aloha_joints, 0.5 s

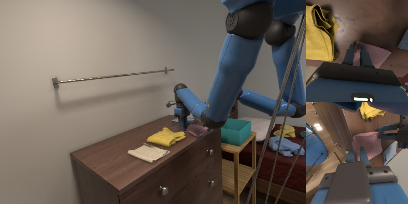R joints -48 -20 137 -21 -88 -41, 349 -37 240, 57 10 -82, 82 -13 55, 20. L joints -30 23 89 0 -112 -150, 500 -30 214, 0 0 -100, 0 -100 0, 22. Torso joints 764. Base. Camera -78 763 558, 70 -69 -18, -71 -70 -10
[-0.528, 0.410, 1.555, 0.001, -1.962, -2.613, 0.23, -0.834, -0.350, 2.382, -0.363, -1.530, -0.713, 0.22, 0.764, 0.000, 0.000, 0.000]

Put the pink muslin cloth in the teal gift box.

[-0.547, 0.375, 1.697, -0.058, -1.986, -2.620, 0.23, -0.834, -0.350, 2.382, -0.362, -1.529, -0.713, 0.22, 0.764, 0.000, 0.000, 0.000]
